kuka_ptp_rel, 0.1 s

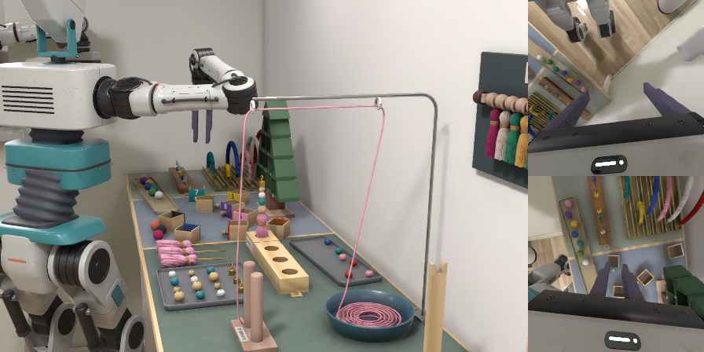R joints 109 85 -88 132 -78 90 32, 351 -306 197, 20 14 -97, 30 -95 -8, 27. L joints 126 40 -101 100 -61 98 -121, 420 180 289, 0 0 -100, 0 100 0, 128. Torso joints 333. Base. Camera -1427 -1182 548, 91 34 -23, 35 -94 0

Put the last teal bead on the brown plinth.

R: PTP_REL {A1 0.28, A2 5.55, A3 0.91, A4 0.80, A5 0.91, A6 1.30, A7 -2.56}
